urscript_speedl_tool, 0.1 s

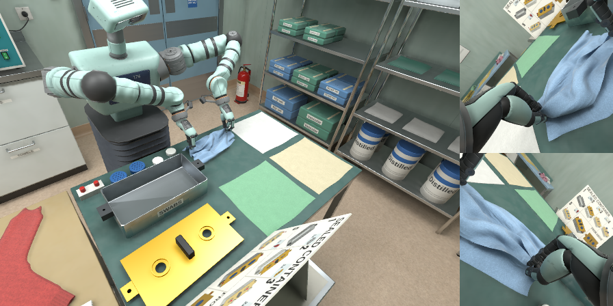R -120 640 790, 1 100 -1, 64 -1 -77, 1, tips 13 30 104, 18 41 105, 3 46 103. L 25 636 911, 0 100 -1, -64 1 77, 0, tips 13 -32 105, 17 -42 105, 3 -40 106. Base. Camera 1517, 4 65 76, 100 -6 0

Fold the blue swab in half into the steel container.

speedl(in_tool([-0.004, 0.001, -0.052, 0.00, 0.00, 0.00]), a=5) # right
rq_move(255) # right
set_thumb([0.000, 0.000, 0.000]) # right
set_index([0.000, 0.000, 0.000]) # right
set_middle([0.000, 0.000, 0.000]) # right
speedl(in_tool([-0.003, 0.002, -0.046, 0.00, 0.00, 0.00]), a=5) # left
rq_move(255) # left
set_thumb([0.000, 0.000, 0.000]) # left
set_index([0.000, 0.000, 0.000]) # left
set_middle([0.000, 0.000, 0.000]) # left
set_base([0.000, 0.000, 0.00])
